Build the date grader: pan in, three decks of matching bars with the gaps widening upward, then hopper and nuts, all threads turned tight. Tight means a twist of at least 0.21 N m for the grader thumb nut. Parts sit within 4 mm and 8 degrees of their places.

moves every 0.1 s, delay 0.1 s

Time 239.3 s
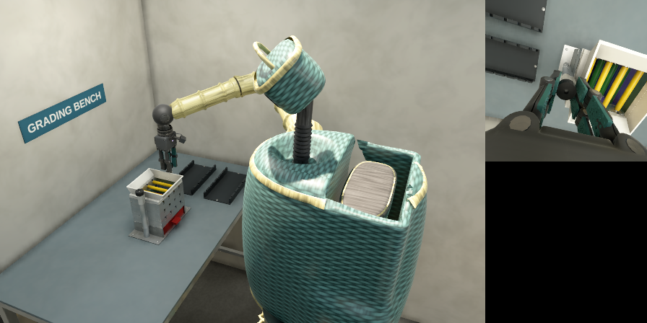C530 R415713618499600500451499413029e530629650

R500499500500554500500
R500499500500553500495e500496499
R500499500500553500500
R500499500500553500500
R500499500500553500500
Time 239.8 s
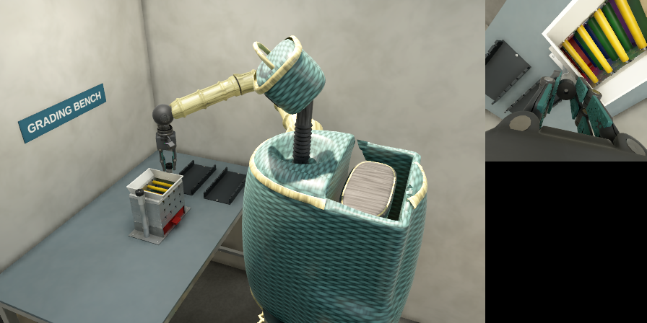C530 R415713618499600500400499493028e529626649

R500499500500553500500
R500499500500554500500
R501499500500554500500e501495499
R501500500500554500500
R501500499500553500500
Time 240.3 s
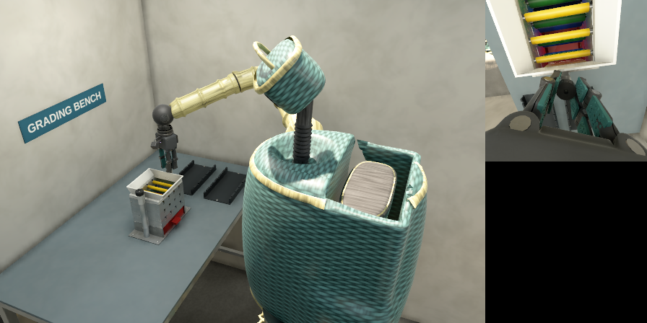C530 R416713618499600500432500573028e528622648

R500500499500553500500
R500500499500554500500
R500500499500554500500
R501500499500554500500
R501500499500553500500e501493498
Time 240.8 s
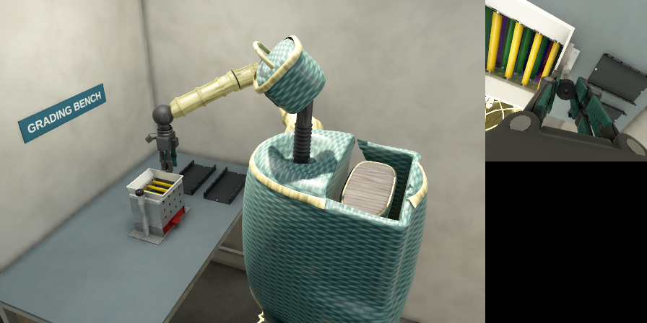C530 R416713618499600500533500594028e527617646

R501500499500553500500
R500500499500553500500
R500499499500553500500
R500499499500554500500
R500499499500554500500
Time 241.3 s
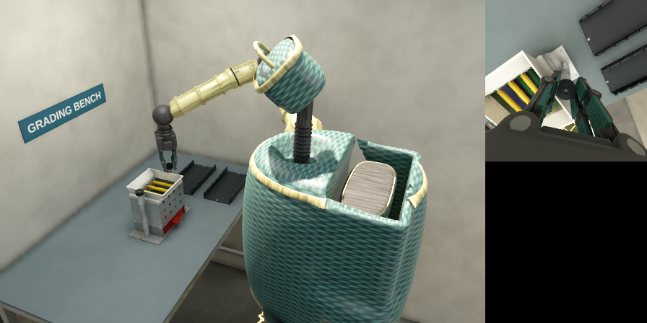C530 R415713618500600500597500525028e525612644

R500499499500553500500
R500499499500553500500
R500500499500552500510e494479488
R501499499500522500508e495481489
R500499500500481500500
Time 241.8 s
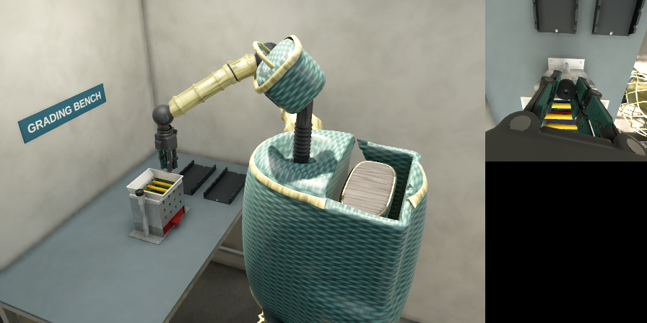C530 R415714618499600500574500433033e523603639

R500499500500455500500
R501501501500448500500
R500500500500447500500
R500500499501447500500
R500499498501447501500
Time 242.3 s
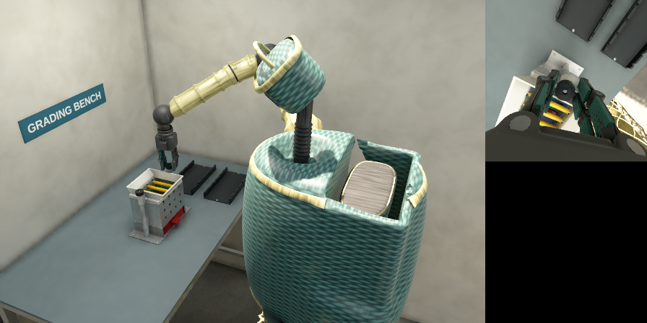C530 R416714618500600500599500485037e524607641

R500499499500447501500
R501500500500447500500
R500500500500448500500
R500500500500448500500
R500500499500447500500
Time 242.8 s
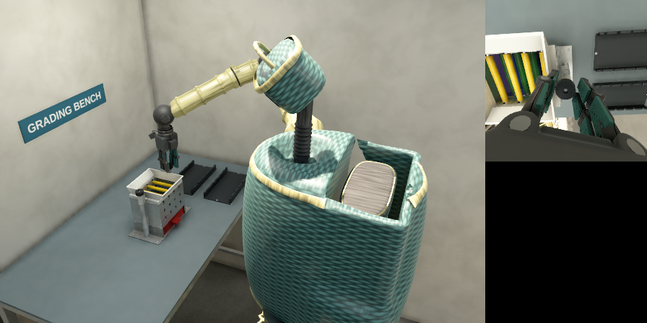C530 R416713618499600500560501580037e526613645

R500499499500447500500e502513505
R500500500501447500500
R500500500501448500500
R500499500500447500500
R499499499500447500500
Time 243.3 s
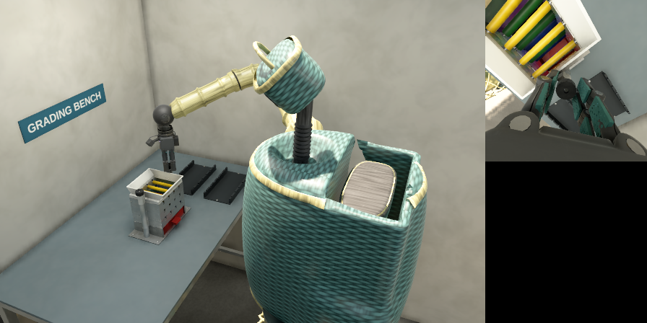C530 R416713618499600500468500595037e528618647

R499500499500448500500
R499500499500448500500
R500500500500447500500
R500500500500447500500
R500499499500447500500e501509503
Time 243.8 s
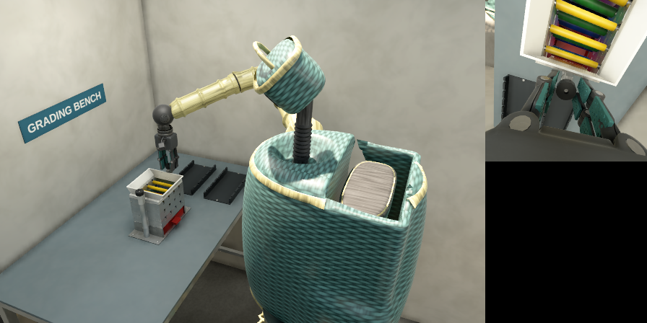C530 R415713618499600500403499526037e528622648

R500500499501448500500
R500500499501447500500
R500500499500447500500
R499499499500448500500
R500500499500447500500
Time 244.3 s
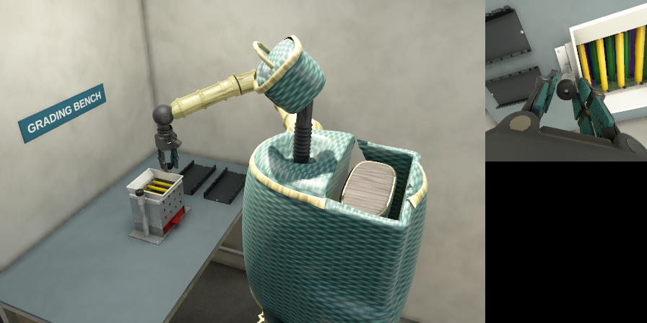C530 R416713618499600500418499442037e529626650

R500500499500448500500
R500499499500463500500e501507502
R500499500500484500500
hold
hold
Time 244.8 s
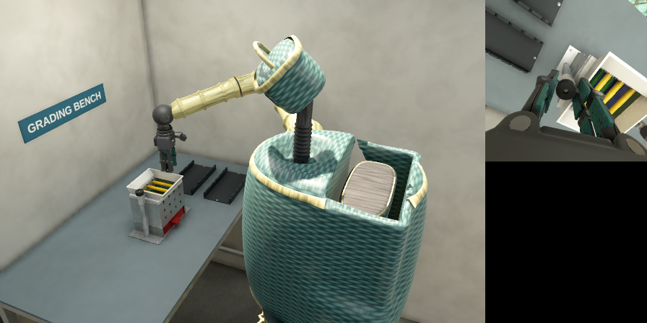C530 R415713618499600500487499401037e530629651

R500500499500522500487
R500500499500544500500
R500499499500552500500
R500499500500553500500
R500499500500553500500
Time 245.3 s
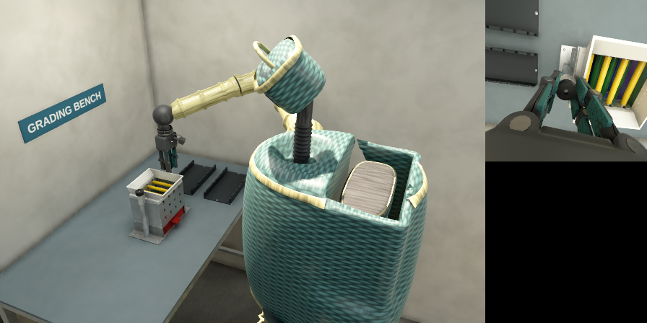C530 R415714618499600499441499419029e529627650

R500499500500553500500
R500499500500553500500e499495498
R500499500500553500500
R500499500500553500500
R500499500500553500500
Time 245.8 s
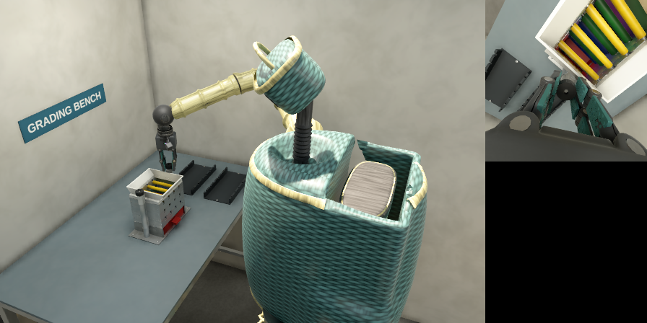C530 R415714618499600500400499505029e529624649

R501499500500554500500
R501499500500553500500
R501499500499553500500e499495498
R501499500499553500500
R501499500500553500500
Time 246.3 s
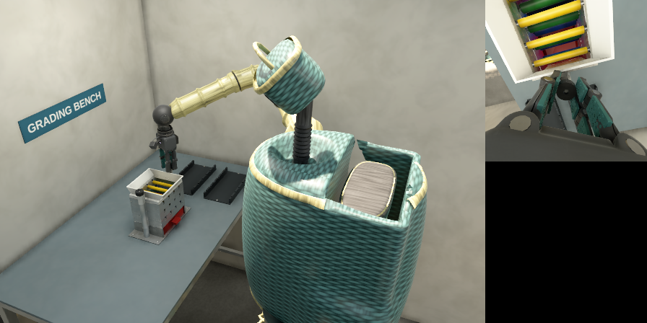C530 R415714618499600500449499586029e528620647

R501499499500553499500
R501499499500553499500
R501499499499553500500
R501499499499553500500e498492497
R501499499500553500500
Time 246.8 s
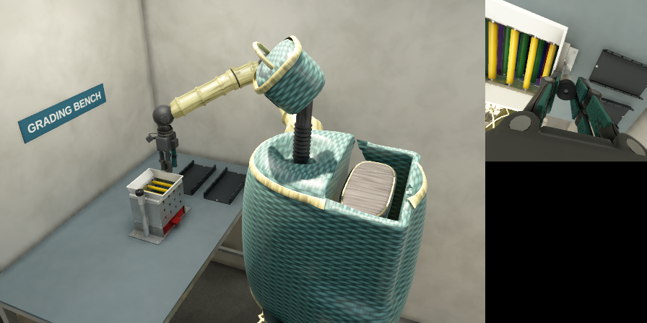C530 R415714618499600500543500590029e527614645

R501499499499553500500
R501499499499553500500
R500499499500553500500
R500499499500553500500
R500499499500553500500e496489493
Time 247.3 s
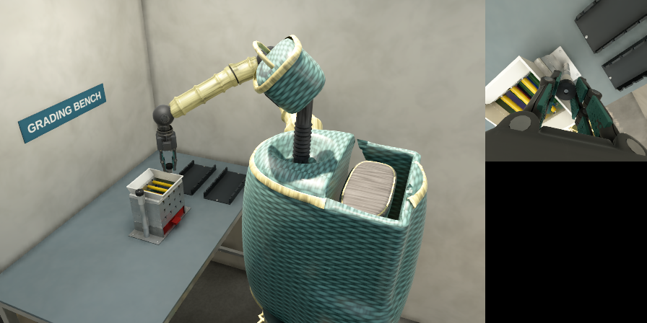C530 R415714618499600500599501515029e524608642

R500499499500553500500
R500499499499553500500
R500499499499546500510
R500499499500510500508
R500499499501471500500
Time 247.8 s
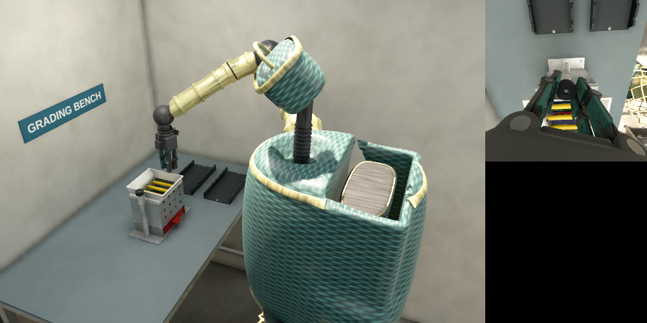C530 R415714618499600500570501428030e522601638

R501499500500451500500
R501500500500447499500
R500500500500448500500
R500500499500448500500
R500499499500447500500
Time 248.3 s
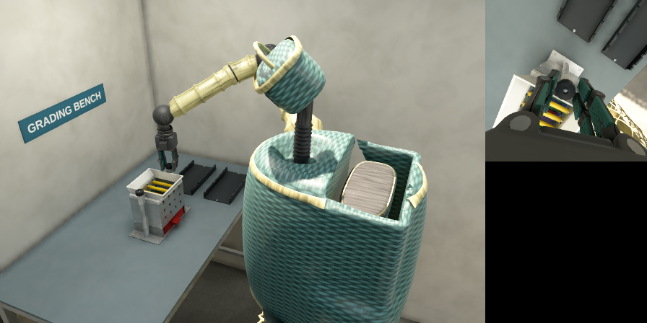C530 R416714618499600500600501497037e524607642

R500499500500448500500
R500500500500448500500
R500500500500448501500
R500500499500447501500e505514507
R501500499500447500500
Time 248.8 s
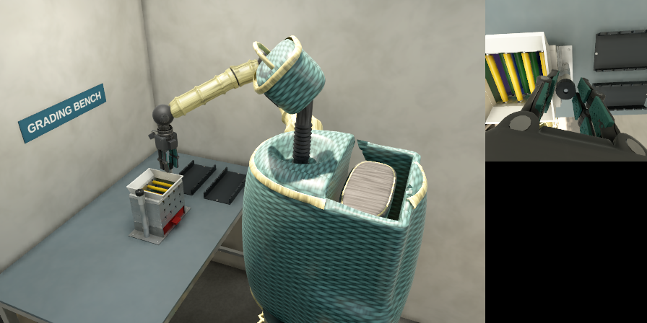C530 R416713618499600500559501581037e526613645

R500500500501448500500
R499500500501448500500
R500499499500448500500
R500499499500448500500
R500500500500448500500
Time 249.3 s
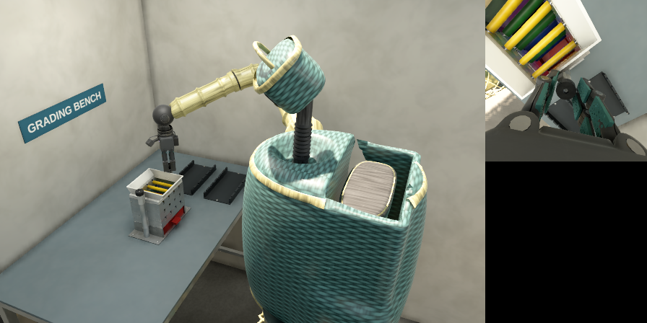C530 R416713618499600500467500594037e528619647

R499500500500448500500
R499499499500448500500e502511504
R500500499500448500500
R500500500500448500500
R500500500501447500500
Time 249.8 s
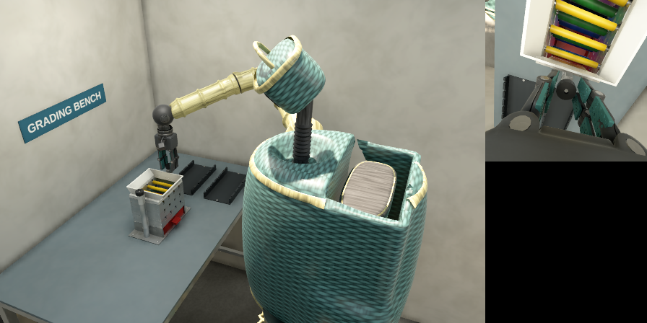C530 R416714618499600500404499527037e529624649

R500500499501447500500
R500500498500447500500
R500499499500448500500
R499499499500448500500
R500500499500448500500
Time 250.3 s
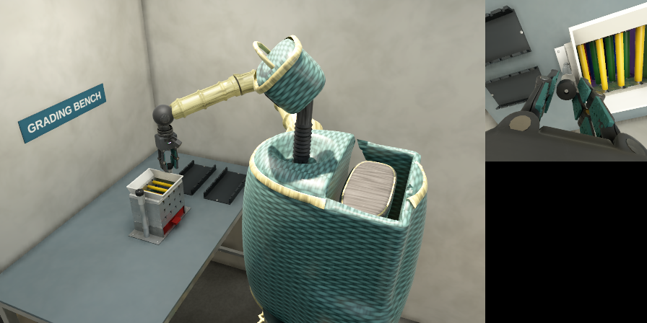C530 R416714618499600500424499435037e529626650

R500500499500451500500e501508502
R500499499500469500500
hold
hold
hold
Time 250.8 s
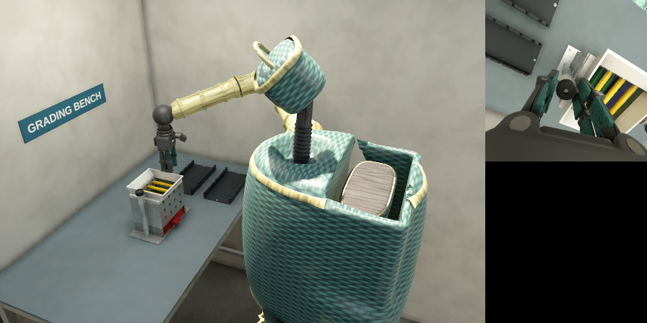C530 R415713618499600499480499402037e529629650

R500500500500521500482
R500500500500542500500
R500500500500551500500
R500499500500552500500
R500499500500552500500e499496499
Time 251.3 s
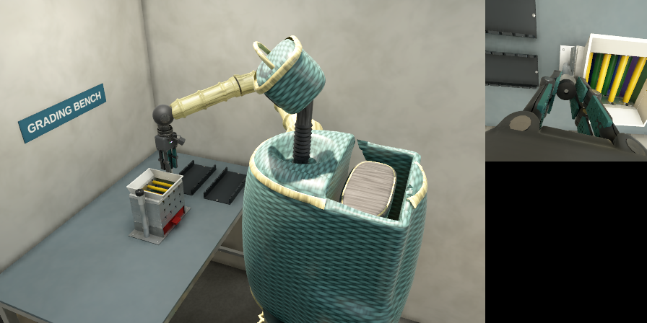C530 R415714618499600499436499423028e529627650

R500499500500552500500
R500499500500551500500
R500499500500551500500
R500499500500552500500
R500499500500552500500
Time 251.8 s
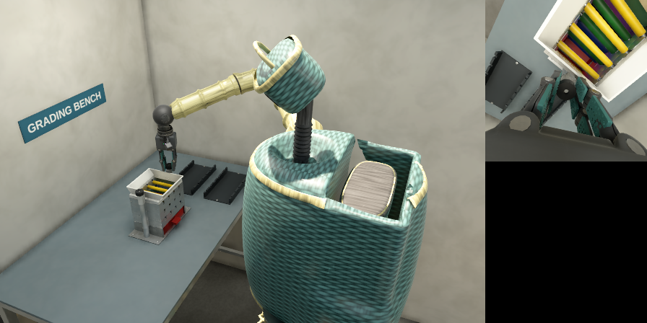C530 R415714618499600500400499507028e529624649

R501499500500551500500
R501499500499552500500
R501499500499552500500e499496498
R501499500500551500500
R501499500500552500500
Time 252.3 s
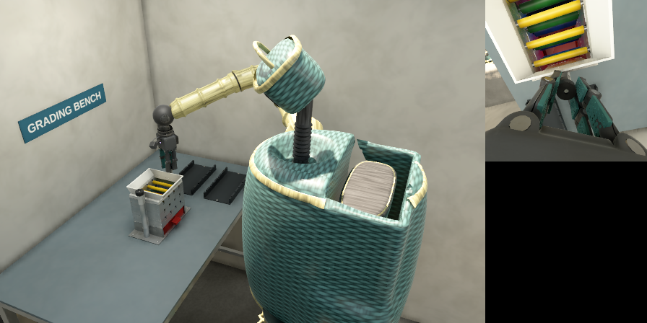C530 R415714618499600500449499586028e528620648

R501499499500552500500
R501500499499551500500
R501500499499551500500
R501499499499551500500
R501499499499552500500e499493497
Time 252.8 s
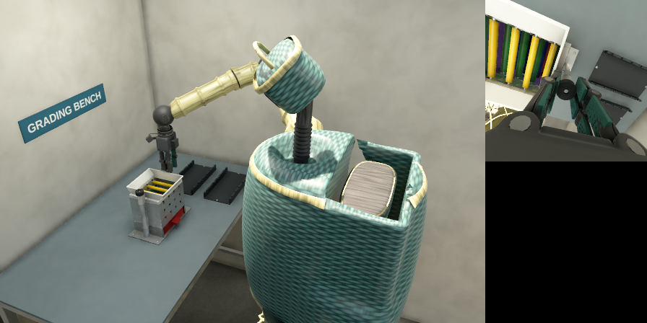C530 R416714618499600500531500595028e527615645

R501499499499552500500
R501499499499551500500
R500499499499547500500
R500499499499543500500
R500499499499541500500
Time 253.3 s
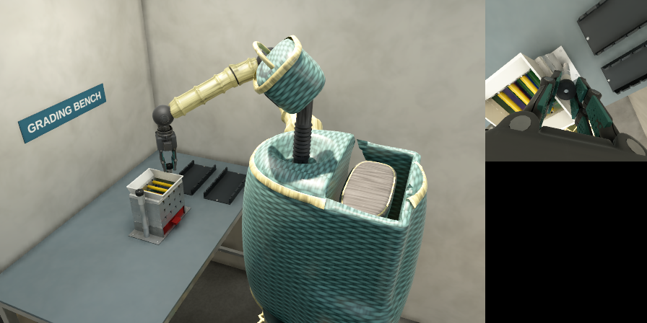C530 R415714618499600500595501530028e525610643

R500499499500541500500
R500499499500541500500
R500499499500541500500
R500499499500541500500e497491495
R500499499500539500500
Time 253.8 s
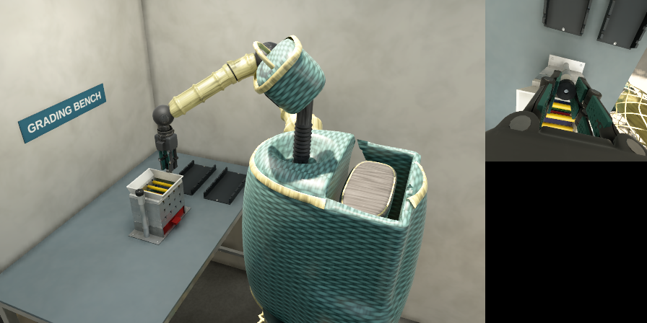C530 R415714618499600500587501450028e523603639

R500500499500487500500e501502501
hold
hold
hold
hold
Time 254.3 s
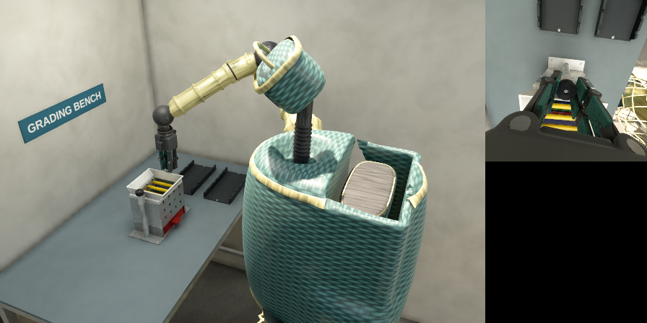C530 R415714618499600500585500447028e522603639

R500499499500498500513
hold
R500499499500499500500
hold
hold
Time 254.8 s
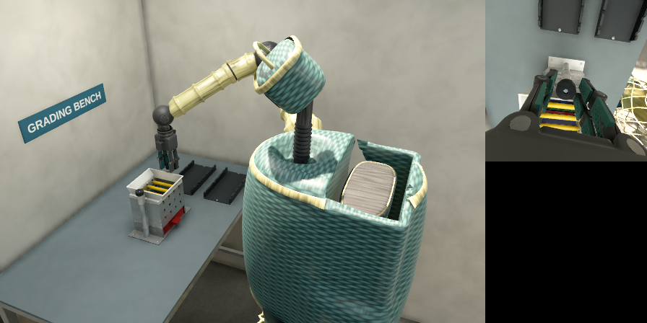C530 R415714618499600500585500448041e523603639

R500499500
R500494499
R500486499
R503477498
R510468495
R517465492
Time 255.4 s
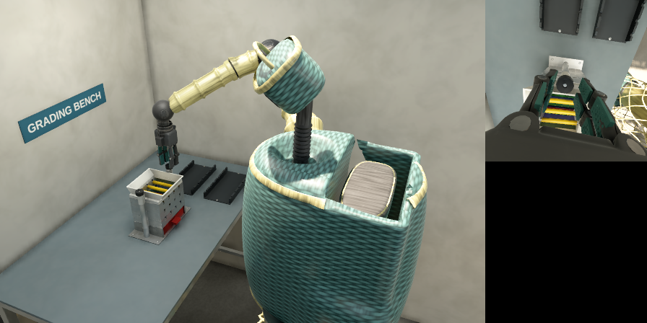C530 R416707617499600500585501448041e525601639

R522469491
R520477492500500500518
R514483494
R508489496
hold
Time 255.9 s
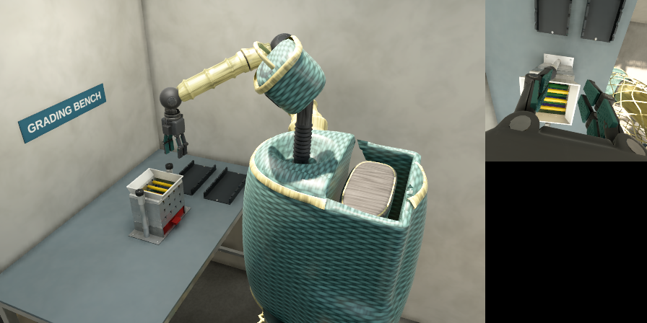C530 R426693614498600500585501448060e537596639

hold
hold
hold
hold
R500499499
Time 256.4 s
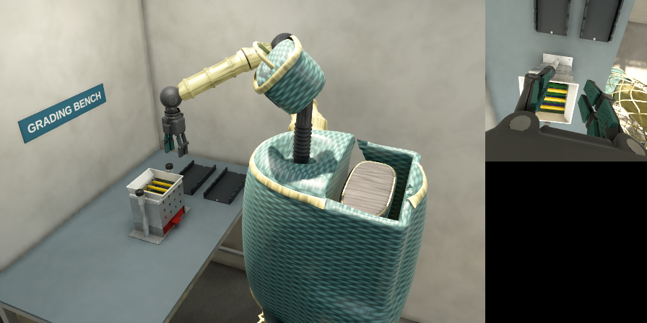C530 R426693614499600500585501448059e538595638

hold
hold
hold
hold
hold
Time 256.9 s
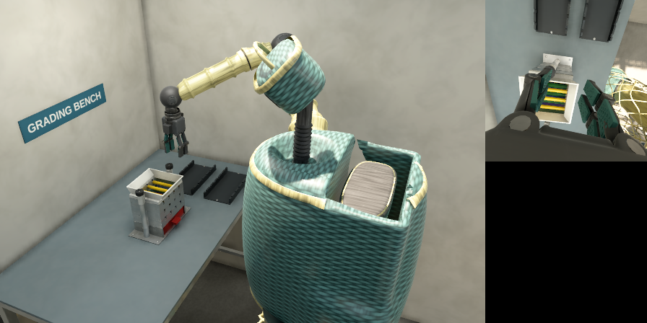C530 R426693614499600500585501448059e538595638

done
